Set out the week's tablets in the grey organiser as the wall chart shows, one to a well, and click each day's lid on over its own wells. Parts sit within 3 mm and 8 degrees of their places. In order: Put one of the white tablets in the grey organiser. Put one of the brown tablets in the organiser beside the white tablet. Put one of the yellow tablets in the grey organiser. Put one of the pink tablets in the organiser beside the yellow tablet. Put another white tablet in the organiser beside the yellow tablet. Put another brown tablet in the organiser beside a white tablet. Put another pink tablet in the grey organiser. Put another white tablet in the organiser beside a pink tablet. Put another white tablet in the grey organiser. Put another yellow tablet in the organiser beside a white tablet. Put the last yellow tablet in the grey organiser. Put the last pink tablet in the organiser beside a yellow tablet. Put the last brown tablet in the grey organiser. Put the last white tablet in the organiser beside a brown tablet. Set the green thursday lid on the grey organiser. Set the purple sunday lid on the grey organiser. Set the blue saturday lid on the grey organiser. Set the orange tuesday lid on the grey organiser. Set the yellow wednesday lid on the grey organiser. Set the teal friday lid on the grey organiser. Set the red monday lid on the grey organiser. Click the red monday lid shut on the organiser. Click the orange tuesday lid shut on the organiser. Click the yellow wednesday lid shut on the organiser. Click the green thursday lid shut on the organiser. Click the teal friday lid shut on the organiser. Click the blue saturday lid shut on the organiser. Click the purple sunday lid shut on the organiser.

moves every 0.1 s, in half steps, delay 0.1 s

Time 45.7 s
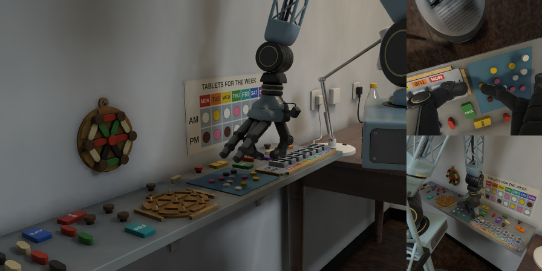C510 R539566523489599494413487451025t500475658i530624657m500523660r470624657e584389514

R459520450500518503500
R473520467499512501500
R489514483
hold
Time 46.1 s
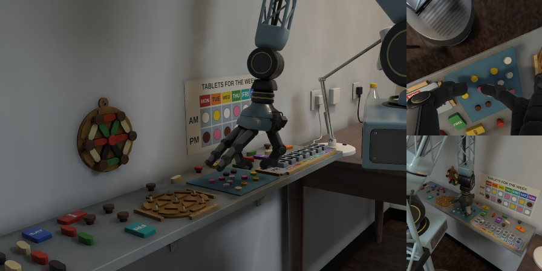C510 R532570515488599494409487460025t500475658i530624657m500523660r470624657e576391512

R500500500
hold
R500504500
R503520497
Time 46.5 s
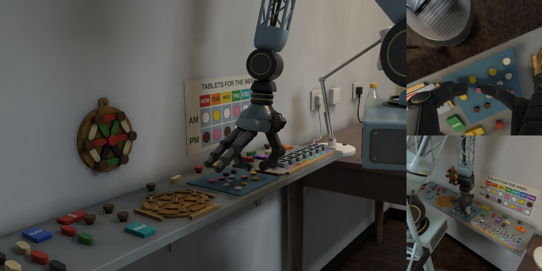C510 R532570515488599494409486460025t500475658i530624657m500523660r470624657e575392513

R503534494
R500532494
R500520497
R500508500
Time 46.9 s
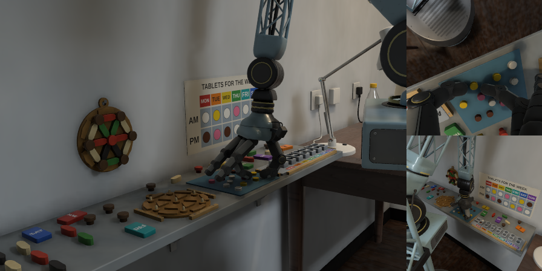C510 R532576514488599494410486460025t500475658i530624657m500523660r470625657e569395515

hold
Rt500500501
hold
Rm500498500
Rt500504501m500495500
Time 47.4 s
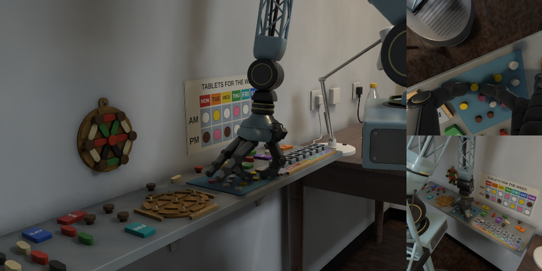C510 R532576514488599494409487460023t500476657i530624657m500523660r470625657e568396515

Rm500495500
Rm500495500
Rt500503501m500495500
Rm500495500
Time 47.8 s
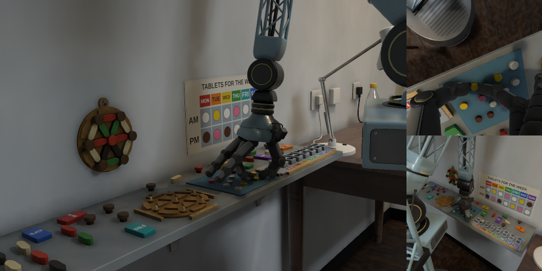C510 R532577514488599494409487460013t500480657i530624657m500516660r470625657e568396515

Rt500503501m500495500
Rt500499500i500499501m500498499r500499501
Rt500500499i500493506m500496497r500493506
R500496500
R501486501t500502499i500492506m500495498r500492506
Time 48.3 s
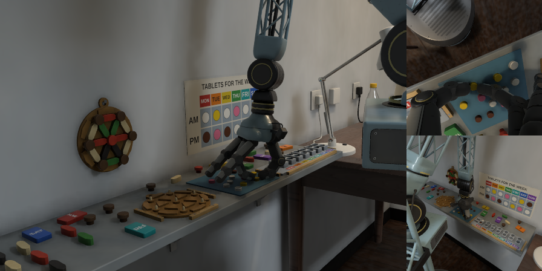C510 R532576514488599494409486460011t500480657i530621660m500514660r470621660e568395515

R510472513i500492506m500497499r500492506
R520462531t500503499i500492506r500492506
R532460552i500492505r500492505e574476503
R541462567e572478502
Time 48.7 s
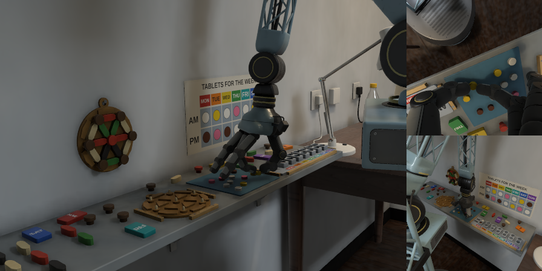C510 R535570519488599495410487460010t500480657i530611667m500514660r470611667e580391515

R545474574i500496502m500497499r500496502e565488512
R548488579501500499500e556500526
R549500581
R549502581
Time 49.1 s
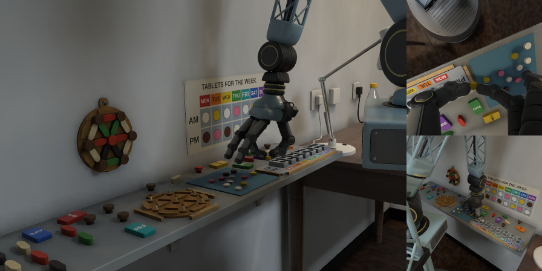C510 R545566535488599495409487460010t500481657i530607670m500514660r470607670e593390519

R551500579500502497500
R548500577
R538508561501500499500
R525514543
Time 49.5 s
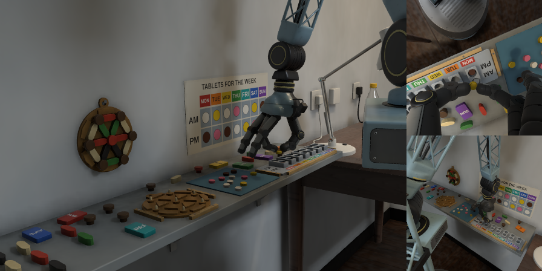C510 R556566551489599494409488460010t500481657i530606670m500514660r470607670e602393526

R513512521
R504506507
R503500500501500499500
hold
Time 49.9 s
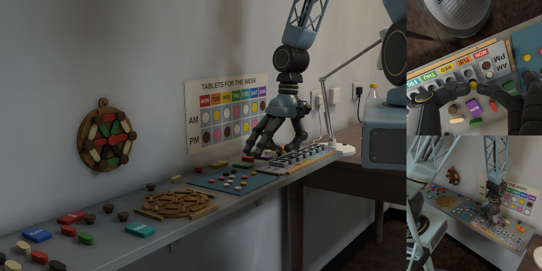C510 R558568555489599495409488460010t500481657i530606670m500514660r470607670e603394528

R499500499
R497506500
R497514500
R499516501i500501500m500497499r500501500
